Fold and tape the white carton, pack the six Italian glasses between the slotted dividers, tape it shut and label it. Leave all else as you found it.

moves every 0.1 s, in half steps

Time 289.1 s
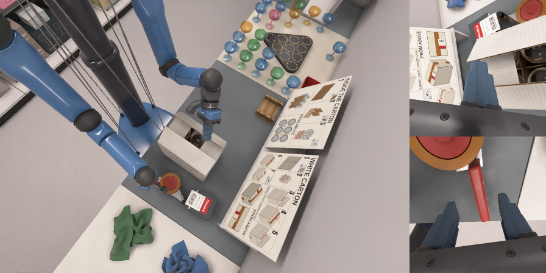C571 R452747275487599506461500408055e401680325 L518681307499573431455561565000e476686396

R504586495
R503590496499500498500
R503576496
R501564497
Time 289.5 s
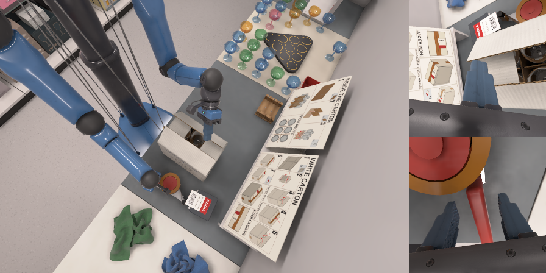C571 R453766274487599506461500408055e406676321 L518681307499573431454561565000e476686396

R500550500
R500526500
hold
R500500500
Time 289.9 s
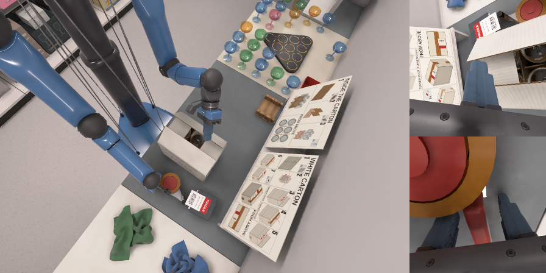C571 R453772274488599505461500408055e410673317 L518681307499573431454561565000e476686396

R499500503500498500460
R498500501500498500460
R500500500500500500460
R500500500500500500460
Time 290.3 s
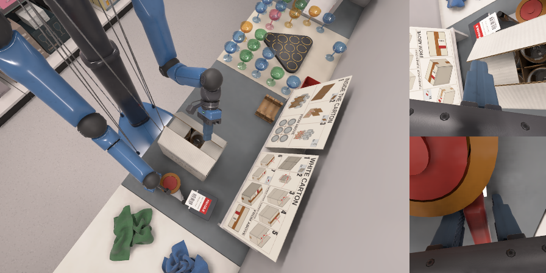C571 R453773274488599505462500408033e410673317 L518681307499573431455561565000e476686396

R500498500500500500467
hold
hold
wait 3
R500466500 L480492497503510489514
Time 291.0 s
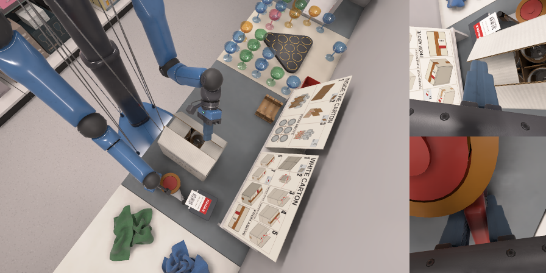C571 R453772274488599505462500408026e410673317 L518681307499573431454561565000e476686396

R500432500 L463486495504520477540
R503414496496498497500 L456482495503524473540
R502410492495494496500 L457484496505524472540
R509418479489486492500 L461486496505524472540
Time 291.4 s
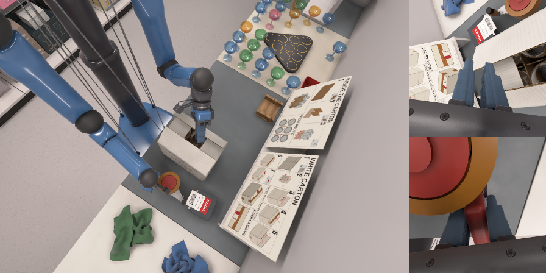C571 R453756273488599503464498407026e403679324 L510678306502575434478565573022e474686395

R515432464485478490500 L463488495504524475540
R518446458483472489500 L466490496504522475540
R519454455480472488500 L469492497503522473538
R518458458479472487500 L469492497503524473500
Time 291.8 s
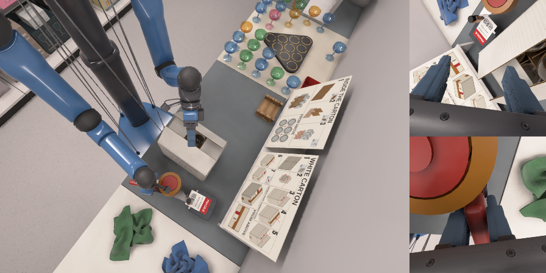C571 R457744265496599489482488402026e401680326 L502676305506576436505564577080e471686394

R516456459481472486500 L470490499503524473500
R515452462480472488500 L470490499503522473500
R515450464478472489500 L471492498503522473500
R514448467478472489500 L474494498503524473500
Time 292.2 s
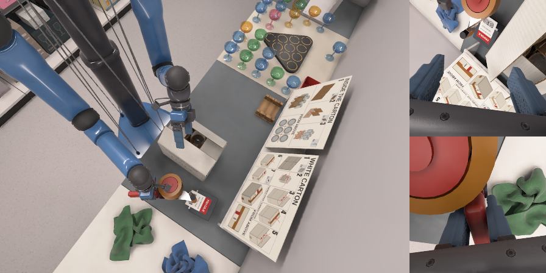C571 R460734256508596473503473404026e398681327 L495674304511577437532558575089e468686393

R515446469479472491500 L474494498504524475500
R516444471477472492500 L476494497504522475500
R514446472478472494500 L476494497503522473500
R513444474478474494500 L474492498503522473500
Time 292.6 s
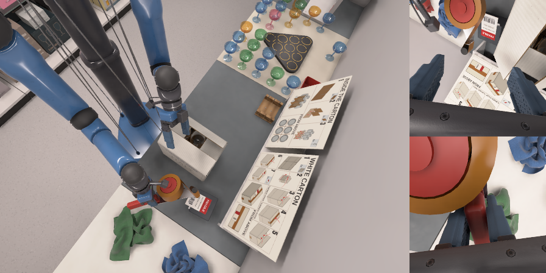C571 R464722249520590461522457412026e396682328 L490673303515576437555546569089e466686393

R514442476477474492500 L474492498503524473500
R513442482477474495500 L476492497503524473500
R514440483476474497500 L476492497503522473500
R515438485477474495500 L476492497503522473500
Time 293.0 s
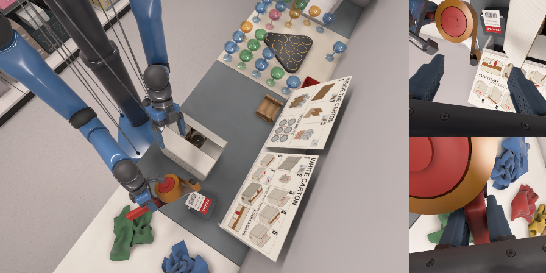C571 R467710244532581450537441428026e394683329 L485671303520574436575531559089e464686394

R515438485477474495500 L476492497504522475500
R514440488476474497500 L474492498504522475500
R513438491476474497500 L473490497503524473500
R512438493476474497500 L473488497503524473500
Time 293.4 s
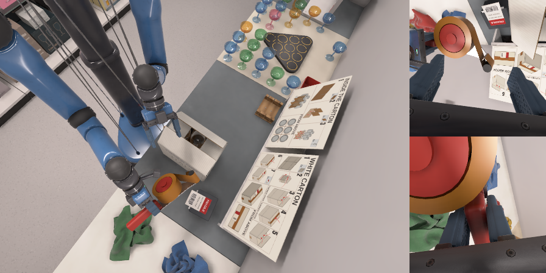C571 R470697241544570443549429450026e393683329 L479669302523572434589512545089e462686394

R513438495476476497500 L476488497504520475500
R514438497473476497500 L486492499503512485500
R516438500473476497500 L496498500500504496500
R515438503474476498500
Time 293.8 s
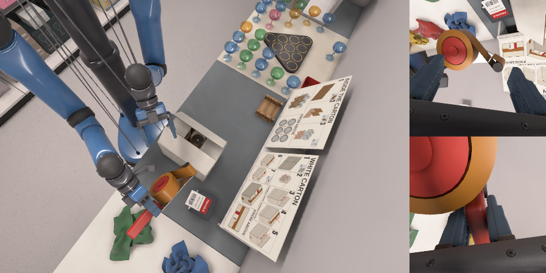C571 R473684240556557440555420476026e392684330 L476668301525570433593500536089e460686393

R515442503476478497500
R509464504487486498500
hold
hold
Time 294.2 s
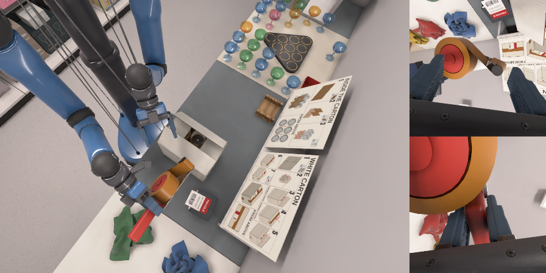C571 R475676241563550440557418491026e392684329 L476668301525570433593500536089e460686394

R500498500
R501494502499498498500
R506472503489490497500
R513450507480482497500
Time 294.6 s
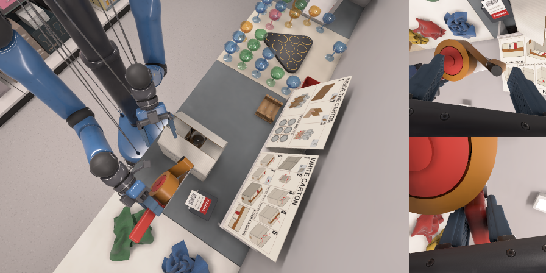C571 R477672241566545441556417500026e392684329 L476668301525570433593500536089e460686394

R516440509474478498500
R517440511473478497500
R518442513473478497500
R519442514473476497500
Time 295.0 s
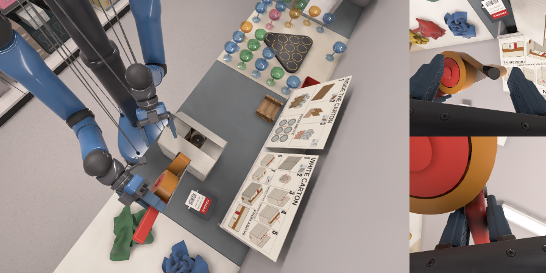C571 R481659243577532445553419527026e392683328 L476668301525570433593500536089e460686394

R520444516473476497500
R519446517473478497500
R519446517474478494500
R520446519474476494500
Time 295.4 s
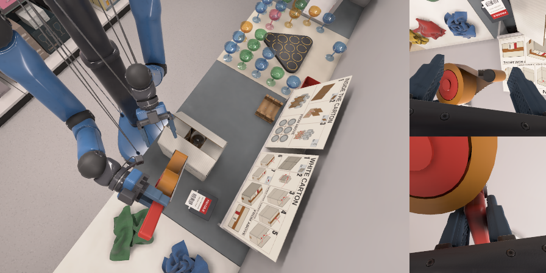C571 R485648247587519454543426552026e393682326 L476668301525570433593500536089e460686394

R521448521472476495500
R521450521474478494500
R522454520474478494500
R521456521474476494500
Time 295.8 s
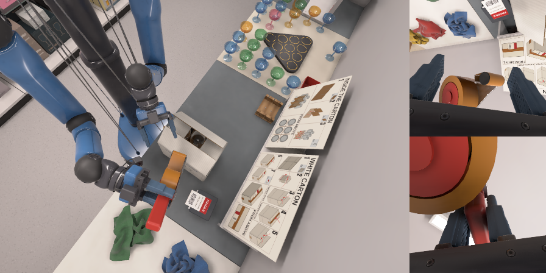C571 R490638251594506467529439573026e395681322 L476668301525570433593500536089e460686394

R518458520473476492500
R518458520473476492500
R518462520476476493500
R516462521476476493500
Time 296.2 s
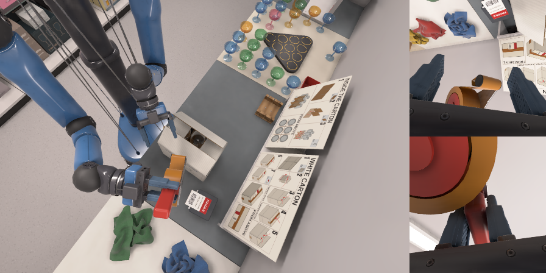C571 R494629255599496485511454588026e397678317 L476668301525570433593500536089e460686394

R513464520473476492500
R511468519473476492500
R510470518473478492500
R508472518473478492500
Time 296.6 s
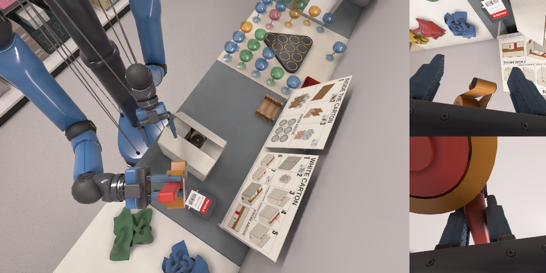C571 R497623259599489505492474596026e400674312 L476668301525570433593500536089e460686394

R503474519473478492500
R501476518473478492500
R498480517471478493500
R494480519470478491500
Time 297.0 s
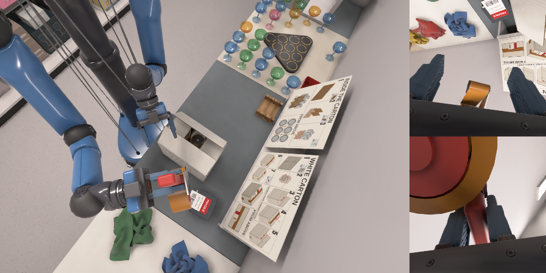C571 R497618263596486524475495597026e403670306 L476668301525570433593500536089e460686394

R494482517470480491500
R493484516473482492500
R494490510484488495500
hold
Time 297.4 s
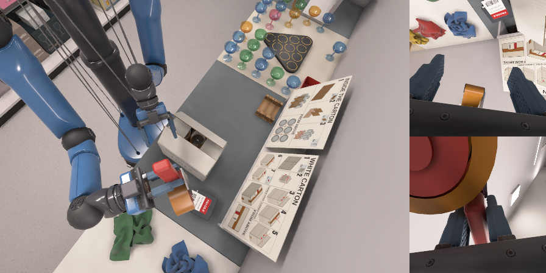C571 R496616265592486537464511593026e405666301 L476668301525570433593500536089e460686394

R499498503
R499496503497500499500
hold
hold
B500500501
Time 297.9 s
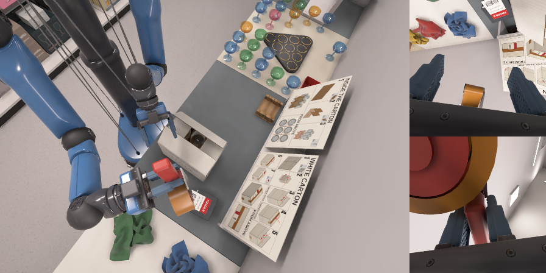C571 R496616265592487537464512593026e405665301 L476668301525570433593500536089e460686394

B501496507
R499498503 B502490519
B502483532
B503476544
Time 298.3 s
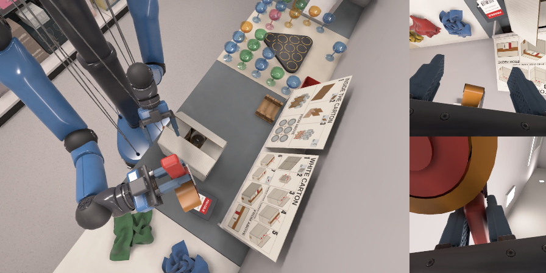C571 R501616268590487542459512590026e408666298 L479668303529570435591501541089e458686394

B505471555
B506467563
B506464569
B507462573
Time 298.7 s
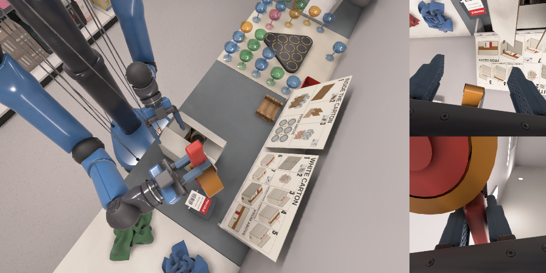C571 R513616277580487558443512581026e417666290 L485668307541570441582500557089e448686393

B508462573
B507463571
B506466567
B505470559
